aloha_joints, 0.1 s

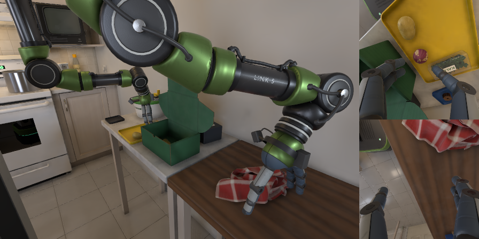R joints 18 38 40 -12 -115 -19, 569 -399 125, 0 0 -100, 100 0 0, 126, tips 0 -75 146, 12 74 147, -12 74 147. L joints 4 -3 92 -29 -68 -108, 484 277 84, 8 -15 -99, 39 91 -10, 56, tips 0 37 146, 12 -37 147, -12 -36 147. Torso joints 813. Base. Camera 250 -603 436, 39 85 -36, 91 -42 -2
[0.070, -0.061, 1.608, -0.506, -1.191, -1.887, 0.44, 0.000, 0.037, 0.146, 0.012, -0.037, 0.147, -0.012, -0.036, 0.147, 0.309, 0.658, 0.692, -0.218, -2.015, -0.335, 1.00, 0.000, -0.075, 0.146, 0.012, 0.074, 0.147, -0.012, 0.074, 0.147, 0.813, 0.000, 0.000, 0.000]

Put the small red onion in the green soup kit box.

[0.069, -0.046, 1.484, -0.532, -1.096, -1.826, 0.43, 0.000, 0.036, 0.146, 0.012, -0.036, 0.147, -0.012, -0.035, 0.147, 0.309, 0.658, 0.693, -0.218, -2.016, -0.335, 1.00, 0.000, -0.075, 0.146, 0.012, 0.074, 0.147, -0.012, 0.074, 0.147, 0.813, 0.000, 0.000, 0.000]
